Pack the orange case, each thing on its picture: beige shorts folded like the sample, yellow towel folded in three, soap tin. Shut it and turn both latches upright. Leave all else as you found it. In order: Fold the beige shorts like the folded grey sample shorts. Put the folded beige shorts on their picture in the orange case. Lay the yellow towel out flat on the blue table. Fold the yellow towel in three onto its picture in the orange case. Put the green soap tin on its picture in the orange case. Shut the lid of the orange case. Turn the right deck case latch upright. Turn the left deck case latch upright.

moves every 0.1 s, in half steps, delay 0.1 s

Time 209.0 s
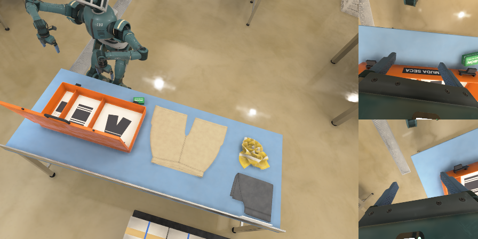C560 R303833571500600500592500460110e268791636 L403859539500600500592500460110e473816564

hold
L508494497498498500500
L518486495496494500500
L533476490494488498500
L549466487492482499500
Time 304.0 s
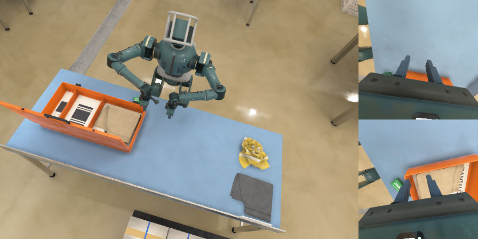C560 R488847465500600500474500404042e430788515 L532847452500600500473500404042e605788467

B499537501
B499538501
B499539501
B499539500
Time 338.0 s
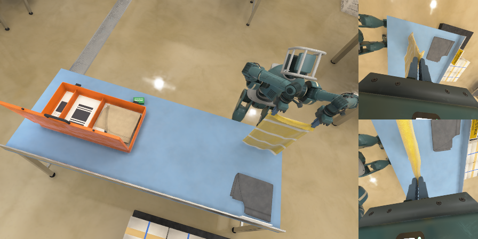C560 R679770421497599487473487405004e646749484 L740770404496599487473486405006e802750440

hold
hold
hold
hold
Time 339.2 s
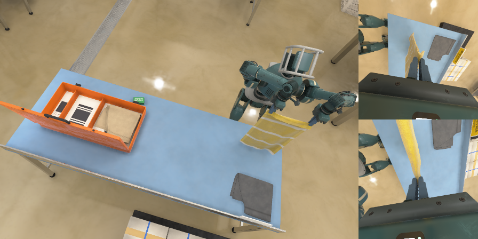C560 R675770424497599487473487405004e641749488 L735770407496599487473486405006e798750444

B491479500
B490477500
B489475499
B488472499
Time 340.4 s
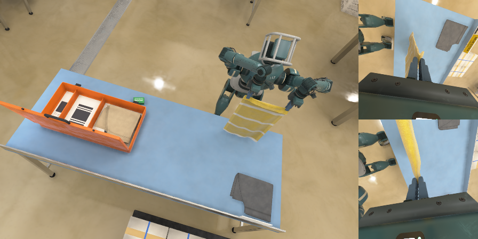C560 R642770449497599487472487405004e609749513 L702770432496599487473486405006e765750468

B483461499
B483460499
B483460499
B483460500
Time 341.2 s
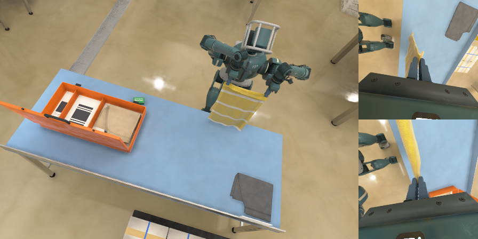C560 R612770473497599487472487405004e579749537 L672770456496599487472486405006e735750491

B484463499
B484464499
B485466499
B486467499
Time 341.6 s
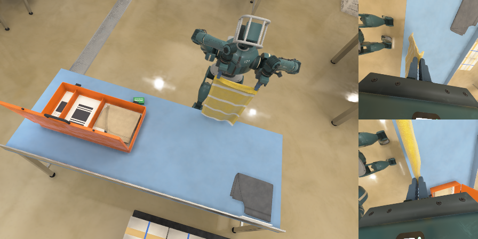C560 R598770484497599487472487405004e565749548 L658770467496599487472486405006e721750502

B487469500
B487470500
B488473499
B489475499
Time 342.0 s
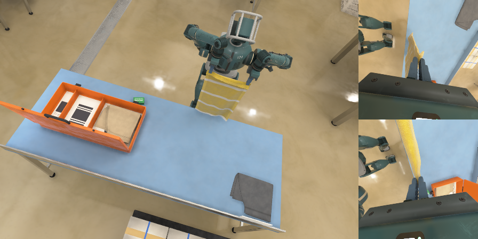C560 R586770494497599487471487405004e553749558 L646770476496599487472486405006e709750512

B490477500
B491479500
B492481500
B493484499
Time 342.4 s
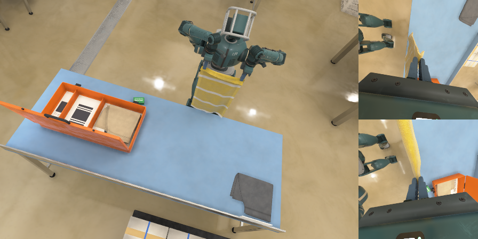C560 R577770501497599487471487405004e545749565 L637770483496599487472486405006e700750519

B494487499
B495489500
B496492500
B498495500
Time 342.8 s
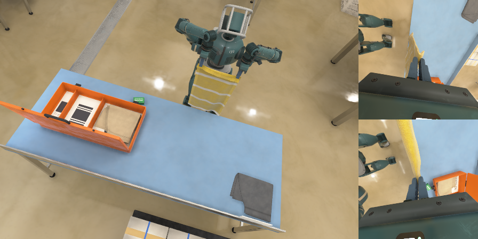C560 R572770505497599487471487405004e539749569 L632770488496599487471486405006e695750523

hold
hold
hold
hold
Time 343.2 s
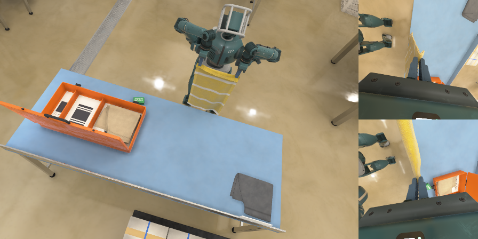C560 R571770506496599487471487405004e538749570 L631770488496599487471486405006e694750523

hold
hold
hold
hold
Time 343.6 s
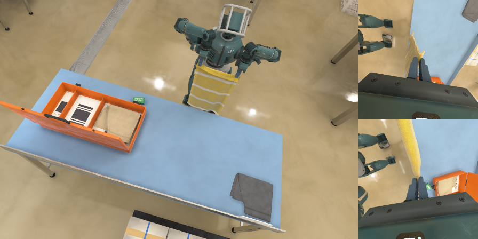C560 R571770506496599487471487405004e538749570 L631770488496599487471486405006e694750523

hold
hold
hold
hold
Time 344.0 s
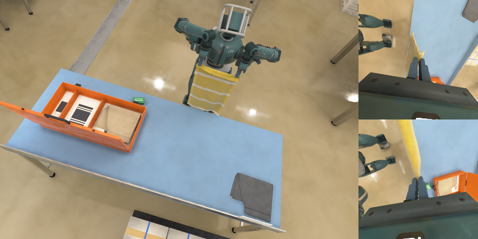C560 R571770506496599487471487405004e538749570 L631770488496599487471486405006e694750523

hold
R500500502 L500500502
R503506508 L503506508
R503512514 L505512514
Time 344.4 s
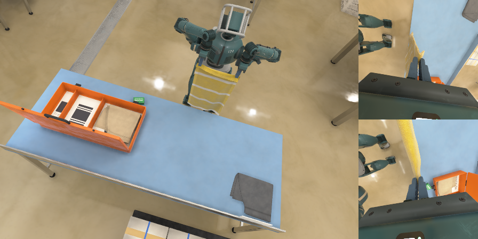C560 R571770506496599487471487405004e538749570 L631770488496599487471486405006e694750523

R506520524502498500500 L508520524502498500500
R506528532 L510526531504498500500
R507538538502498500500 L511534537504498500500
R507544538504496500500 L511540539504498500500
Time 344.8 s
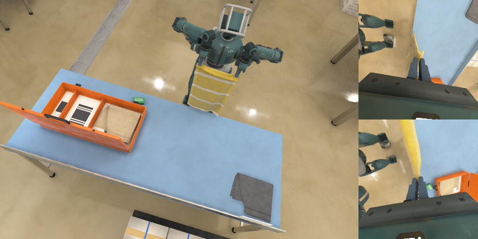C560 R572774511496599488472488405004e534750573 L633774493496599488472487405006e699751523

R506548534 L510548535504498498500e532508502
R506552526504500498500 L508552528504500498500e528510500
R505556520504500498500 L505556522504500500500e524514494
R503560516 L505560518504500500500e521518491
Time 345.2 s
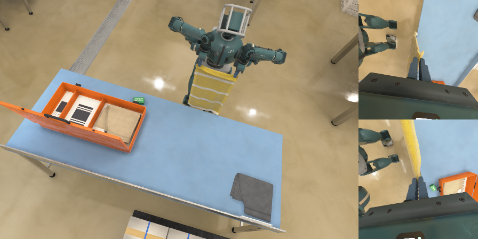C560 R573785518497599490473490404004e528753576 L635784501497599490473490404006e706754523

R503560514502500500500 L505562516504500500500e519520491
R503560516504500500500 L503560516e515518491
R505560516 L503560516504500498500e513518491
R505560514 L505560514e511518489
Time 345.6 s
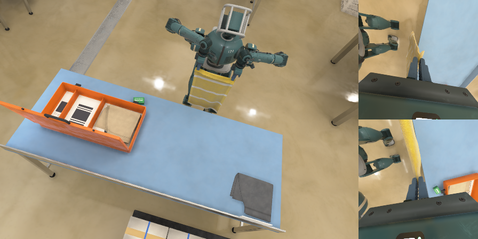C560 R574798521498600493473492404004e524757577 L636797504497600493473492404006e710758521

R503560514504500498500 L505560514504500500500e511518489
R503560516 L503560516
R503560516504500500500 L503562516502500500500
R503560514e492514497 L503562516504500498500
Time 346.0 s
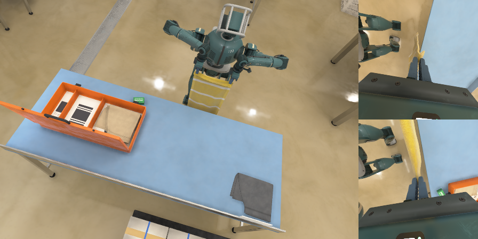C560 R575811525499600495473495404004e520761577 L637811507498600495473495404006e713762519

R505560514502498500500e494514496 L503560514
R505560514504498498500e492516495 L503560516504500500500
R503560516504500498500 L505560516504500500500
R503560514 L505560516e499516490
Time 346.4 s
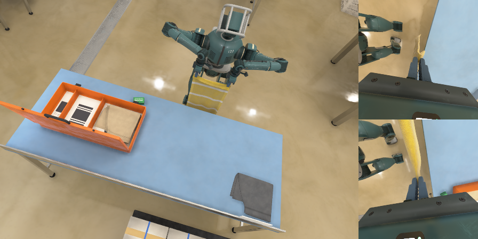C560 R576825528499600497473497404004e518765575 L637824511499600497473497404006e713766516

R505554514502500500500 L503554514502500500500e499512492
R503546512504500500500 L503546512502500500500
R503534510 L503536508
R502524506 L502524506502500500500
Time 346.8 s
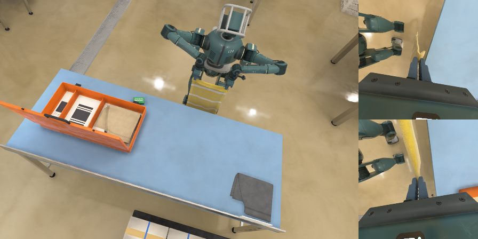C560 R577836531499600499473499404004e517768573 L638836514499600499473499404006e713769514

R500512504 L500512504
hold
R500498500502498498500
hold
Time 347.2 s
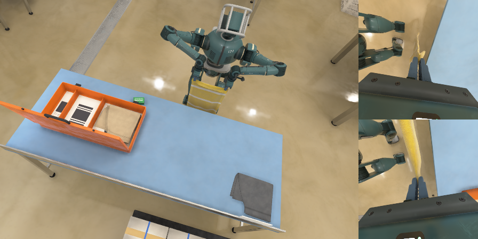C560 R577840532500600499473499404004e517769572 L639840514499600500473500404006e713771513

R500500500
hold
R500500500
hold
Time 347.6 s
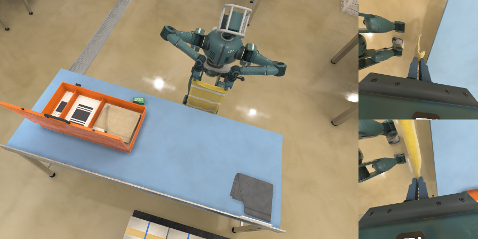C560 R577840531500600500473500404004e517770573 L639840514500600500473500404006e713771513

hold
hold
hold
hold
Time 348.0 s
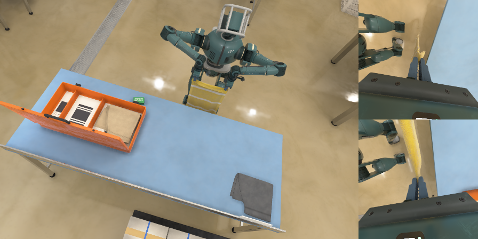C560 R577840531500600500473500404004e517770572 L639840514500600500473500404006e713771513

hold
hold
hold
B502500500
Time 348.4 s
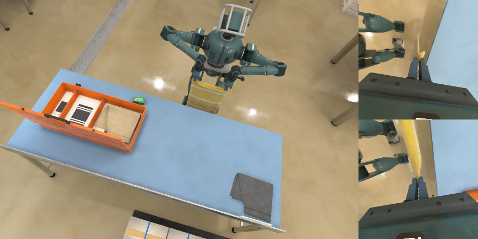C560 R577840531500600500473500404004e517770572 L639840514500600500473500404006e713771513

B509500500
B520499500
B534499500
B545498499
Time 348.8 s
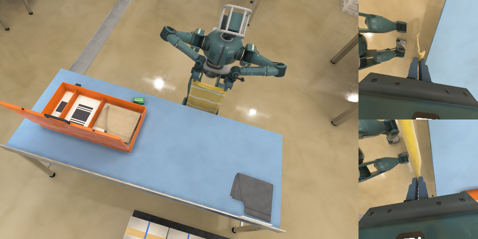C560 R576839528500600500474500404004e515770569 L638839511499600500473499404006e712771509

B554498499
B560498499
B563498500
B562497500
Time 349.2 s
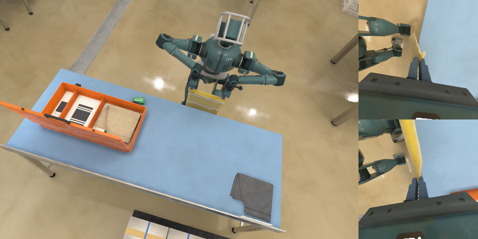C560 R569839507500600500473500404004e509770548 L630839489499600500473500404006e705771488

B559497499
B553498499
B545499499
B535499500
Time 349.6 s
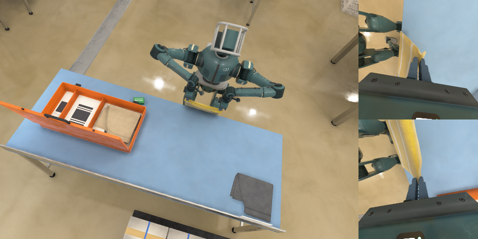C560 R561840482500600500473500404004e501770523 L622840464500600500473500404006e697771463

B523499500
hold
hold
hold
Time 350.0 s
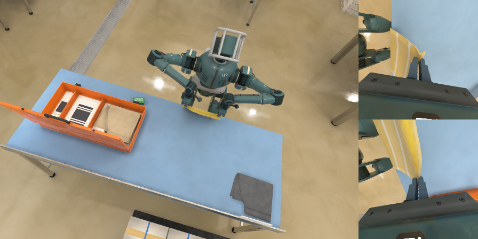C560 R558840471501600500473501404004e497770513 L619840454500600500473500404006e693771453

hold
hold
hold
hold
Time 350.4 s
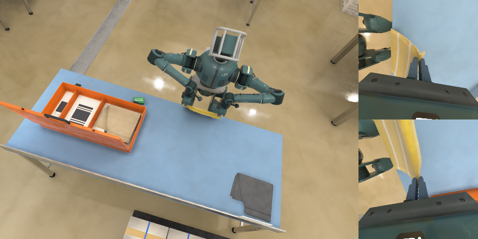C560 R558840472500600500473500404004e497770513 L619840455500600500473500404006e694771453

hold
hold
hold
hold
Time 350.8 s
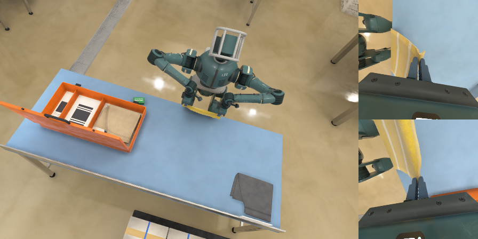C560 R558840472500600500473500404004e497770513 L619840455500600500473500404006e694771453

hold
hold
hold
R498506494 L498508494
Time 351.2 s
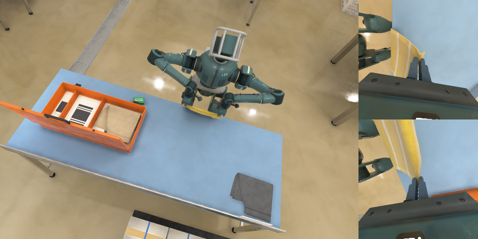C560 R558840472500600500473500404004e497770513 L619840455500600500473500404006e694771453

R497516486498500500500 L497516486498500500500
R495526478 L495526478496500500500
R492534472496500502500 L492532472
R490540465494500502500 L492540464496500502500
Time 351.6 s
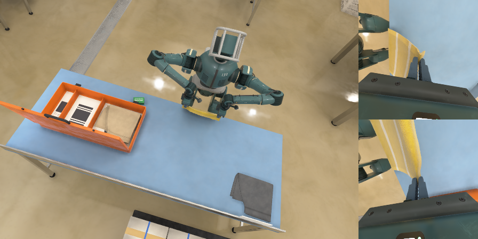C560 R557843469500600499473499404004e498771512 L619843452499600498473498404006e693772452

R489544459494500500500 L491544461494500502500
R489546459494498502500 L489546459494500500500
R487546459494498502500 L489546459494498500500e481514487
R487546459494500502500 L489548459494498502500
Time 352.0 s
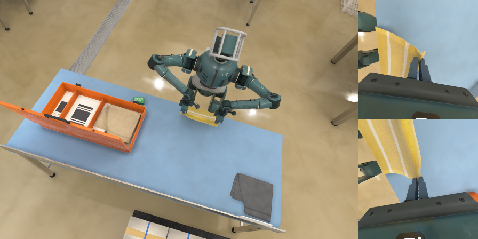C560 R555852461499600495473495404004e499775506 L616852444498600495472495404006e690777448

R489546459494500502500e508516477 L489546459494500502500
R489544457494500500500e510516477 L489544457494500500500
R487540455492500501500 L489540455492500501500
R487536451490500503500 L489536451490500503500
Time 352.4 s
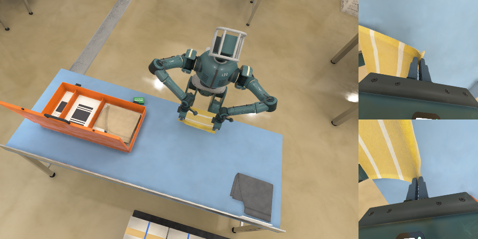C560 R552862452498600492473491404004e501780501 L614862435497600491473491404006e686782446

R486534447490500503500 L488534449490500503500
R486530445490498503500 L486530445490500503500
R484528445488498503500 L486528443490500503500
R484528445488500503500 L486528445490500503500e477518492
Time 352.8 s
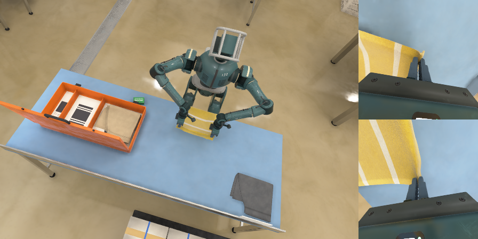C560 R549870441496599485474485405004e503785496 L611870423496599485473484405006e682787443

R486528443488500503500 L486528445488500503500e473516492
R484528443490500505500 L486528445488500503500
R484528445490500503500 L486528443488500503500
R484528445488500503500 L486530443490500503500
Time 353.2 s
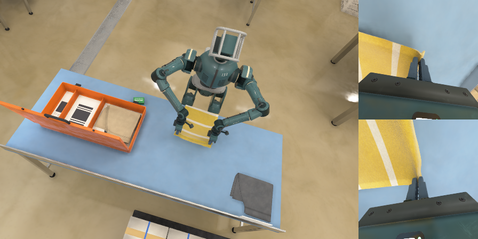C560 R546876428494597478474477406004e506790491 L607876411493597477474476406006e677791441

R486528443488500503500 L486528445490500503500
R484526443488500503500 L486526443490500503500
R484524443490500503500e523520478 L486524443490500503500e470522496
R484522443490500503500 L486522443488500503500
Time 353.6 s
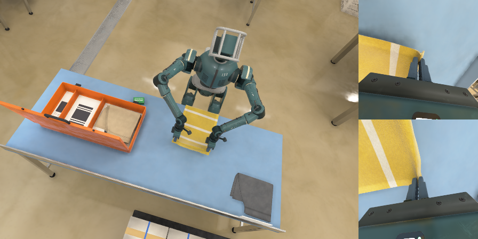C560 R542882416492595471475470408004e509796487 L604882399491595471474470408006e672798440

R484522441488500503500 L486522443488500503500
R484522443488500503500 L486522441490500503500
R484520443490500505500 L486520443490498503500
R486518447490500503500 L488518449490498503500
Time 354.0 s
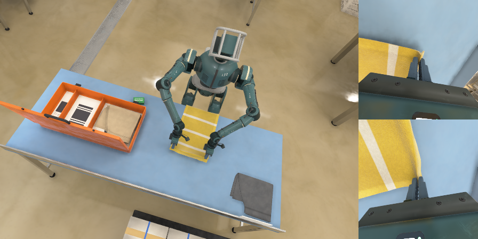C560 R539887404490593464475463411004e515802483 L600887386489593464475462411006e665804439

R489514455490500503500 L491516455492500501500
R490510467 L494512466494500500500
R493508478496500502500 L495508478496500500500
R497504488 L497504486
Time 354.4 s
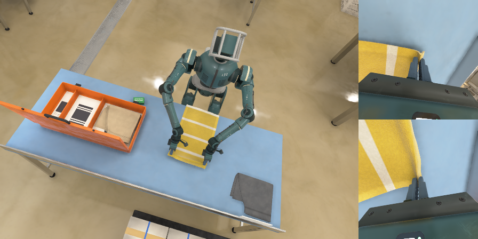C560 R536890394489591459476458413004e520808479 L597890377488591459476457413006e660810440

L500502496498500500500
R498500500
hold
R498500500498500500500
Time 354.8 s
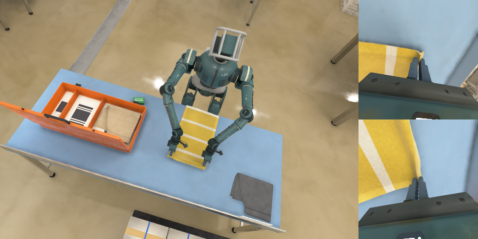C560 R536891392488590458476457413004e521809479 L597891375488590458476456413006e659811440

hold
hold
hold
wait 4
R498506494 L497506492498500500500
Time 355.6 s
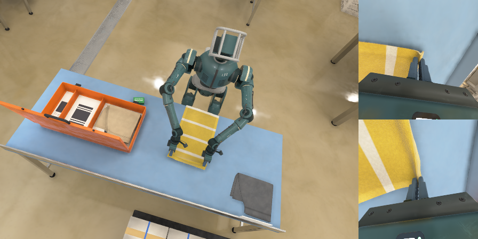C560 R536891392489590458476456413004e521809479 L597891375488590458476456413006e659811440

R495512488496502500500 L497510486
R497514484 L497514484498500500500
R497512484496500502500 L497514484496500500500
R497514486496500502500 L497514486496500500500
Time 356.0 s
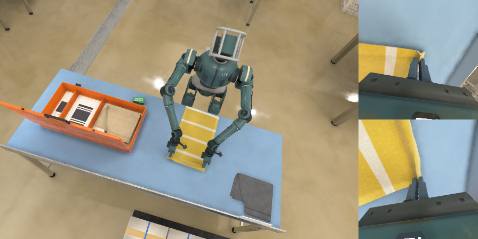C560 R535893390488589457476455414004e522811478 L596893373488589457476455414006e657814440

R495514486494500502510 L497512486496500500506
R495506488496500500508 L497506488
R497500492498500500514 L497500492498500502509
R499496492498500500500 L495496492498500502500
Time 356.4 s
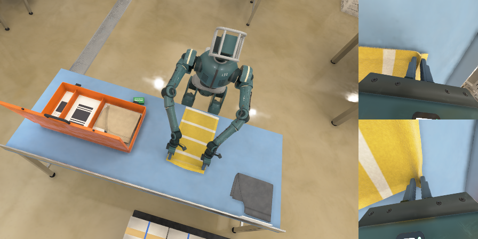C560 R534895387487588454476453415013e524814478 L596895370487588455476453415016e654817441

R499496490496500500511 L497496490498500500508
R497494488 L495496490498500500500
R497494488498500500508 L497496490496500500508
R497494488498500502500 L497494488
